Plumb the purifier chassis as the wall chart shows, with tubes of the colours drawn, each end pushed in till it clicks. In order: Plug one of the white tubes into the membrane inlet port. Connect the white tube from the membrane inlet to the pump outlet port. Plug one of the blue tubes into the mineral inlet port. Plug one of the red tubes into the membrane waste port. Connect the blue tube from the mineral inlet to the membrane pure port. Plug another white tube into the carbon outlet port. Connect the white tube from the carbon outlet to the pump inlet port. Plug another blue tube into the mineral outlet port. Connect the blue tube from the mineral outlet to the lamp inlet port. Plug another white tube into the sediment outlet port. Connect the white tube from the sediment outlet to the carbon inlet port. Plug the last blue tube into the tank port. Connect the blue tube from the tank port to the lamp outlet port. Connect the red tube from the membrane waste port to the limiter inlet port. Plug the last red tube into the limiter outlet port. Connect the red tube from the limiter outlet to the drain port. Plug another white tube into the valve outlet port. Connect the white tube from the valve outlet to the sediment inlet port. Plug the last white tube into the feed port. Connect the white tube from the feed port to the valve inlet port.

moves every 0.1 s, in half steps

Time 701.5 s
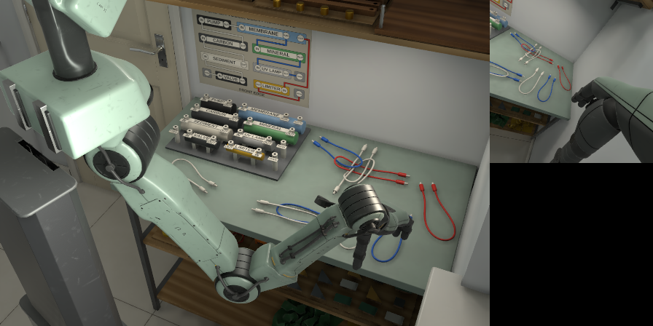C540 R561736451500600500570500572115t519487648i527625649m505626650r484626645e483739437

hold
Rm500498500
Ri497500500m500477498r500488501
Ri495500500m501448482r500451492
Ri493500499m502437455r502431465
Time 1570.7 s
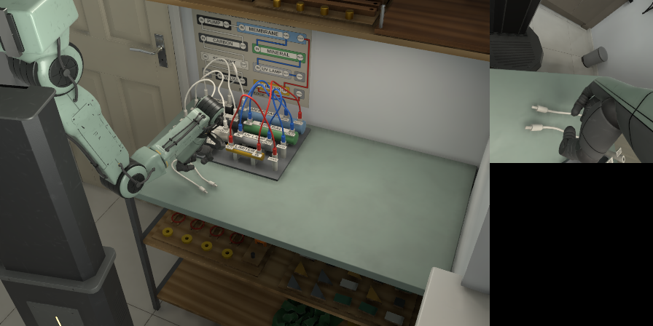C540 R448792593519592535407528477012t522534629i524578630m508553589r487548579e408733519

R498530499475482517500
R500524500478484516500
R500518500481486512500
R498516499486488510500
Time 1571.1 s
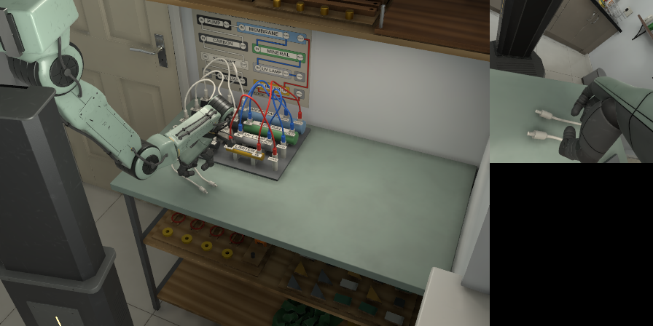C540 R447798592504598521409512462012t522534629i524578630m508553589r487548579e417727531

R498514499489492507500
R500510500494494504500
R500506500497498501500
hold
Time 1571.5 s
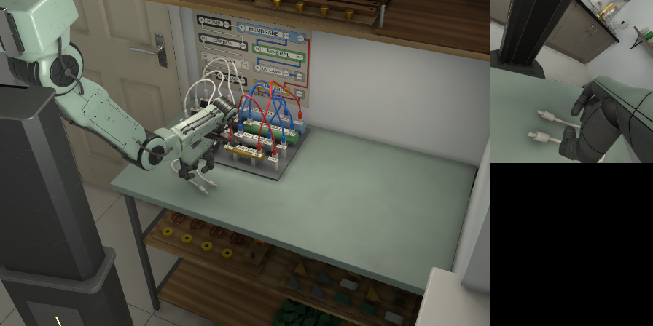C540 R447801592500599516410507457012t522534629i524578630m508553589r487548579e420725535

R500500500500500500500
hold
R500500500498498499500t500501500i500499500
R497506497493490496500t500502500
R496512494487482494500t501505498i501495498m500500499r500501499
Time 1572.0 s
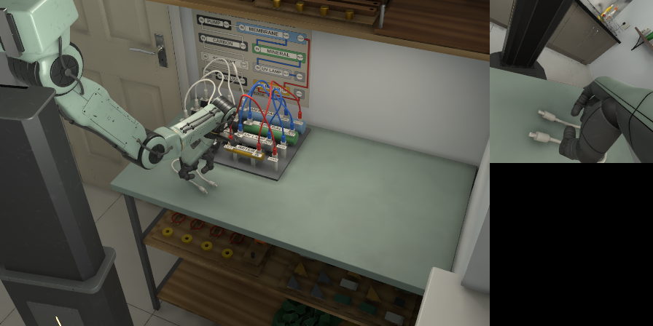C540 R447801592501599513412507454011t522535629i524577630m508553589r487548579e420724536

R496518492486480493500t500500499i500499500m499500500r500500501
R496520492484478490500t500501500r500500501
R494524492484478490500t501506498i501494498m500500498r500500499
R496524494486480491500t500499501i500499501m500500501r500501500
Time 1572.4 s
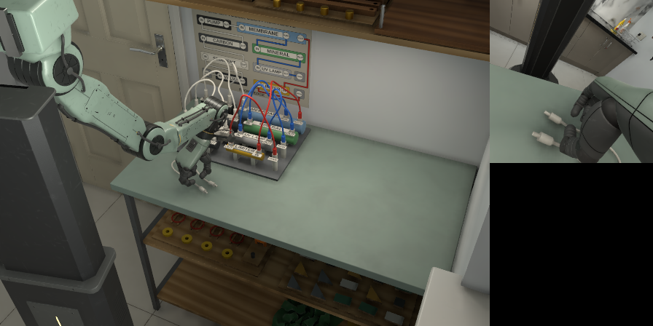C540 R446806589505600502421506439006t523538628i524574630m508553589r487548579e419721542

R498526495489486494500t500499500i500499500m500500501r500500501
R499524497t499498501i499502501r500500501
R498514499498498499500
hold
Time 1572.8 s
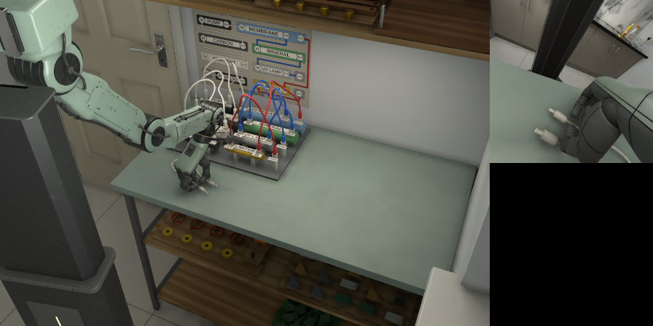C540 R445811588508600498425504434007t522538628i524574630m508553589r487549580e420719547

hold
hold
R500510500t500502500i500499500
R500518500t500506500i500496500
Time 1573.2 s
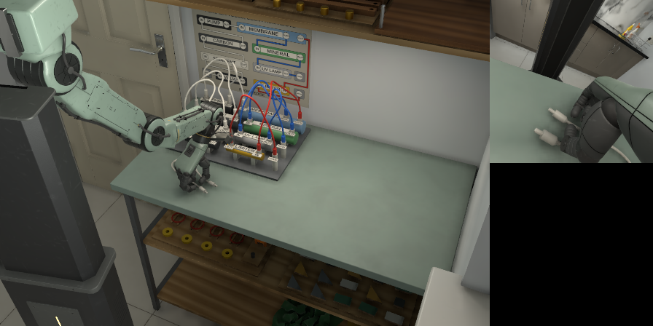C540 R445812588508600498425505434006t522538628i524574630m508553589r487549580e420718547

R502514501
R500508500i500496501
Rt500502500i500497501
Rt500502500i500497501
